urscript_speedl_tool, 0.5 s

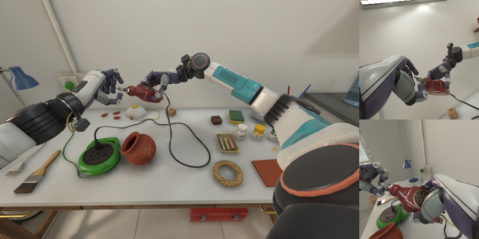R -121 225 498, -60 62 -51, -74 -21 64, 67, tips 15 11 122, 21 94 122, 3 92 123, -13 94 121, -28 99 99. L -181 181 427, 51 47 72, -12 87 -48, 10, tips 18 -27 104, 17 -68 106, 6 -36 87, -9 -31 78, -18 -32 70. Camera 1201, 0 58 82, 100 0 0

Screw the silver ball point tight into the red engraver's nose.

speedl(in_tool([0.000, 0.000, 0.000, 0.00, 0.00, 0.00]), a=5) # right
rq_move(113) # right
set_thumb([0.000, 0.000, 0.000]) # right
set_index([0.000, 0.000, 0.000]) # right
set_middle([0.000, 0.000, 0.000]) # right
set_ring([0.000, 0.000, 0.000]) # right
set_little([0.000, 0.000, 0.000]) # right
speedl(in_tool([-0.002, 0.000, 0.001, 0.00, 0.00, 0.00]), a=5) # left
rq_move(249) # left
set_thumb([-0.001, -0.011, -0.001]) # left
set_index([0.001, 0.010, -0.002]) # left
set_middle([0.000, 0.000, 0.000]) # left
set_ring([0.000, 0.000, 0.000]) # left
set_little([0.000, 0.000, 0.000]) # left
